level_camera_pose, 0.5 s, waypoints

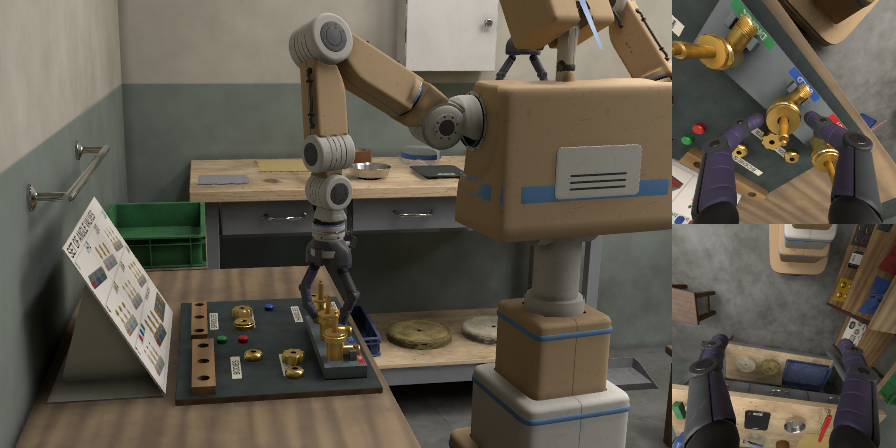R 468 157 2115, 0 100 0, -95 0 -30, 126, tips 0 -74 146, 0 74 147. L -11 522 1480, 0 100 0, 85 0 -52, 46, tips 0 32 146, 0 -31 147. Base. Camera 609, 0 23 97, 100 -1 0
R617539779500600500405500470126t500500500i500500500 L497631620500600500585500448046t500500500i500500500 B500500500

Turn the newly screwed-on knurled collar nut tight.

L497631620500600500594500535035t500494500i500505500
